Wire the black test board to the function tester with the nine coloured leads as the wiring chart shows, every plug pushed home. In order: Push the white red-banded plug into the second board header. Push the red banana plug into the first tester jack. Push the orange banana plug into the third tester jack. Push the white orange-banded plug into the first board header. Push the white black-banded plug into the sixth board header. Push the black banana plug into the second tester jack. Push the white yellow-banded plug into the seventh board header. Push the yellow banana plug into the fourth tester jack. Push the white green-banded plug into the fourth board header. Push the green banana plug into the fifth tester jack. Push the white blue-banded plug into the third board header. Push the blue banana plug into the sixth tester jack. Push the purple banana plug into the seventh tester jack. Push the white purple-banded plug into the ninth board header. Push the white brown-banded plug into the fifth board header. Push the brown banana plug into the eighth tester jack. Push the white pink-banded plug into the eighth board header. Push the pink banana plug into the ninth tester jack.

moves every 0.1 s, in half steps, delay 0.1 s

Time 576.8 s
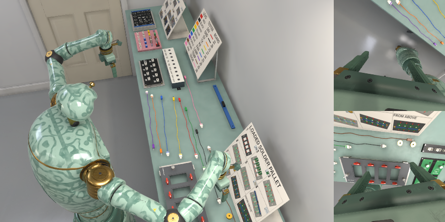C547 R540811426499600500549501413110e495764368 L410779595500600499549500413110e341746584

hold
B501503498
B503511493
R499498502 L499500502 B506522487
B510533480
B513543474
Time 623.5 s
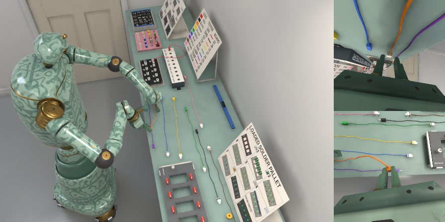C547 R462833531554584505534484407011e416795458 L459853616489568573401500485026e413779611

L493514529498498499500
L494518519
L497516513
L498510506
hold
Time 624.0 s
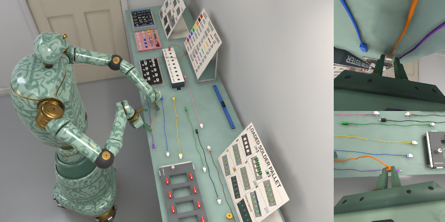C547 R462833531554584505534484407011e416795458 L458858622489568572401500484026e412781616

hold
L500498500500500500474
hold
hold
hold
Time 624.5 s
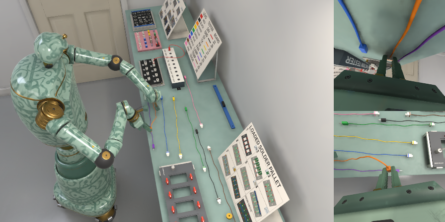C547 R462833531554584505534484407011e416795458 L458858623489568572401500484015e412781616

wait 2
R500492503503502497500 L497490497497498497500
R500486506507506495500 L494480495492492491500
R499482510509508492500 L492466491488486484500
R498480511509508492500 L489458485483480477500
R499480510511508491500 L489458479480474472500
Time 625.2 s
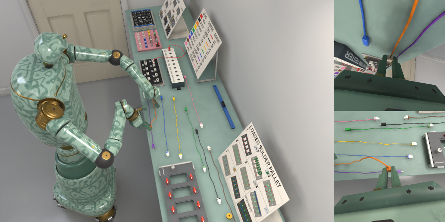C547 R462830533558581507529487405011e416795458 L457853621490574567403508477015e413776621

R499480510512510492500 L489464477475470468500
R499480510512510492500 L488466474474470466500
R499478510509510492500 L491464474472470465500
R501478508509508492500 L491466474472468465500
R501480508511508491500 L491466474472468465500
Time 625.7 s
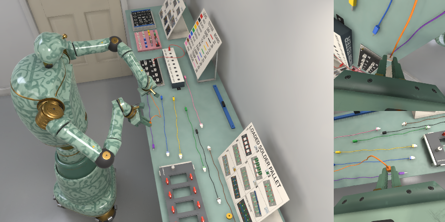C547 R462825535564577509520494402011e416796459 L455844615500588548418527450015e412763636

R501484508509508492500 L492466472472468465500
R499486507507506495500 L494464473472470465500
L495464475472470465500
R499496502501502498500 L494462476474470466500
L493462475474470466500e478472534
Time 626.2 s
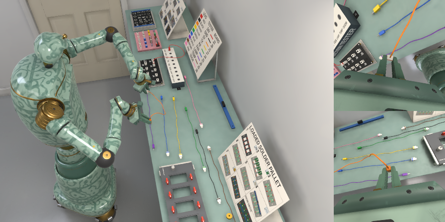C547 R462821537567573510516500401011e416797460 L453835609518594528446533423015e406754648

L493462475475470465500
L494464476475470465500
L496464478475472468500
L497468482478478473500
L496476486484482478500
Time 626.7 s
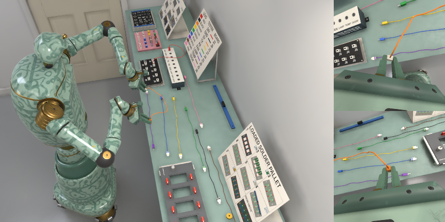C547 R463821537568573510515500401011e416797461 L452825603540590515478526406015e401749656

L497484492489488485500
L497490495494492492500
hold
hold
hold
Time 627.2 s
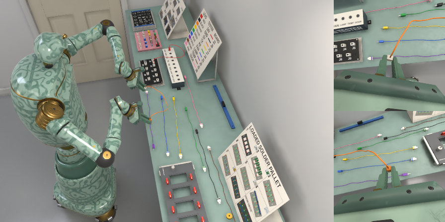C547 R463821537568573510515500401011e416797461 L451823601547587513488520403015e400749658

L500498500
hold
hold
B501503500
B502511500
B504520501
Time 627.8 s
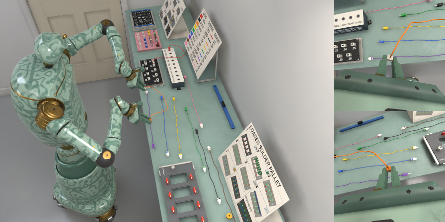C547 R463821537568573510515500401011e416797461 L451822602547587513488521403015e400748658

B507529502
B509537502
B510545502
B511551502
B513558502
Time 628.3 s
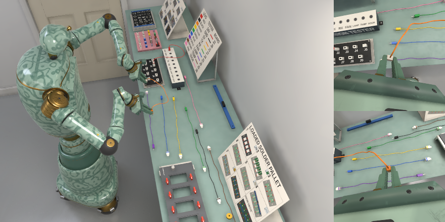C547 R464822557568573511516500401011e417797478 L452823621547587513489521403015e400748675

L499500502 B514564502
B515567503
R499500502 B516569503
B516571503
B515570503
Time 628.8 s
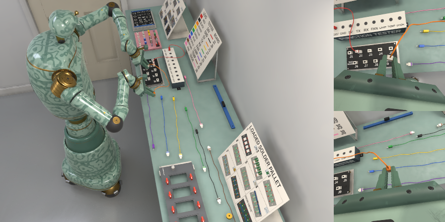C547 R466821593568573511516500401011e420797513 L454823657547587513490521403015e402748710

B516570503
B515567503
B514564503
B513559503
B512552503
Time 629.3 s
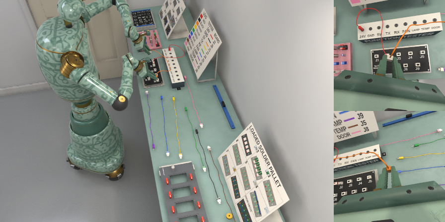C547 R468822631567573512517500402011e423798550 L455823695547587514491520403015e402749747

B510546502
B508537501
B507530501
B505521501
B503511501
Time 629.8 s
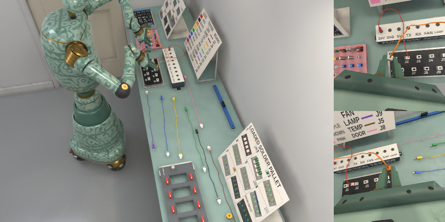C547 R469821652567573512518500402011e425798574 L456823716547587514491520403015e403749770

hold
hold
hold
hold
hold
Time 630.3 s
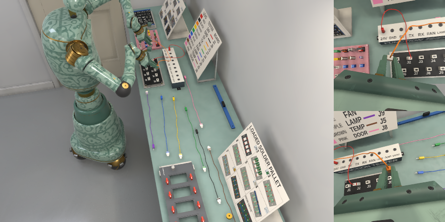C547 R469822654567573512518500402011e425797577 L456823718547587514491521403015e403748773

hold
hold
R504500514 L499498513498498499500
R511500533 L502498528497496495500
R523500562 L505498555494492489500
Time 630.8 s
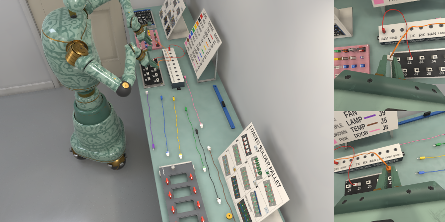C547 R470822656567573512518500402011e425798577 L456822719547587514492520402015e402749774

R530500584 L509496575491488486500
R535500600 L512494593489486482500
R537500607e524488603 L511492603487484481500
R537498610e520480605 L510494604487484478500
R539498611e513476607 L511494603489484479500
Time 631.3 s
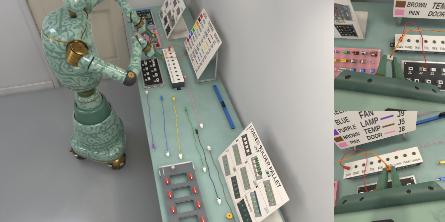C547 R479822679567573512518499402011e431798599 L459821741558581512506511401015e387753788

R538500608e506472606 L510494591489486482500
R538504608 L508494579490486484500
R535518600 L504494554494490489500
R530536584 L502496531497494495500
R519552557 L502498513
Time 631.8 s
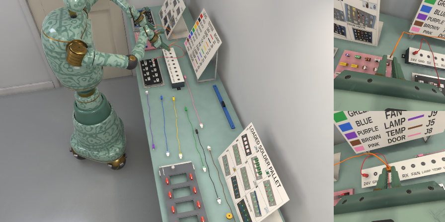C547 R488826707567573511518499402011e431791628 L461820761566574513518500402015e371757797

R509558529
R502550510 L498498499
R500536503502498501500
R501518498
R500506497
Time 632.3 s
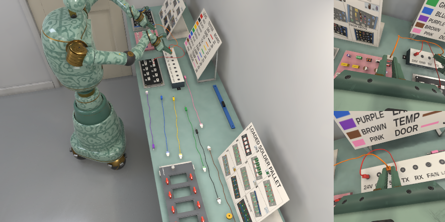C547 R490838713567573512518500402011e427791638 L462820762567573513519500402015e370757798

R498500499
hold
hold
hold
R499502502501500493500
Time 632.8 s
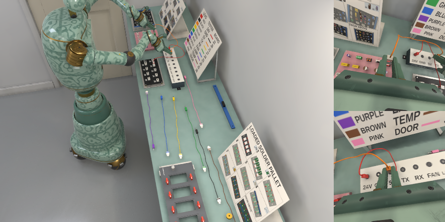C547 R490838713567573513519500402011e427791638 L462820762567573513519500402015e370757798

R499504502502500489500
R499506502502500489500
R499506502501500493500
R499508502501500496500
R498510499
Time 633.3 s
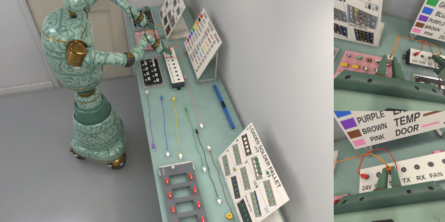C547 R490839713572568513519500402011e426793638 L462820762567573513519500402015e370757798

R498510499
R500510497
R500512500e500496503
R497514500
R497514500
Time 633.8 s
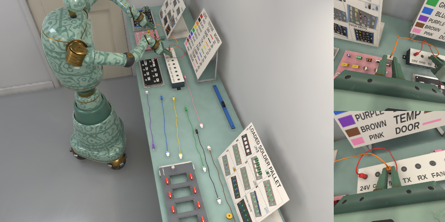C547 R490842713573567514518500402011e426794638 L462820762567573513519500402015e370757798

R497514500
R498516499
R498518499
R498522499
R498526499
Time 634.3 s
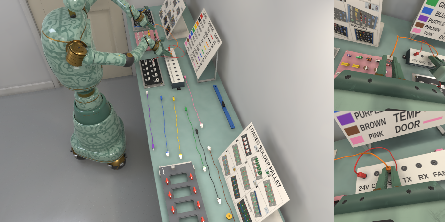C547 R490843713574566514519500402011e425794638 L461820762567573513519500402015e370757797

hold
hold
R498508499
R498498499498500506515
hold
